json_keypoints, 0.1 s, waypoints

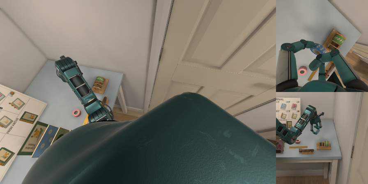R 605 -99 110, 15 -29 -95, -82 -58 5, 41, tips 0 -32 145, -19 -11 99, -28 16 152. Base. Camera 74 -46 728, 32 -33 -89, -72 -69 0
{"arm": {"points": [587.2, -64.9, 223.9, 630.0, -81.6, 108.9, 580.2, -116.8, 111.7], "thumb": [0.0, -32.2, 144.6], "index": [-18.5, -10.7, 99.0], "middle": [-28.4, 16.4, 152.4]}, "base": [0.0, 0.0, 0.000]}

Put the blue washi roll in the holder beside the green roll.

{"arm": {"points": [543.5, -76.5, 211.4, 589.2, -143.2, 119.9, 556.3, -170.9, 134.9], "thumb": [0.0, -27.1, 142.7], "index": [-18.4, -10.7, 99.2], "middle": [-18.6, 10.3, 149.3]}, "base": [-0.9, 0.0, 0.000]}
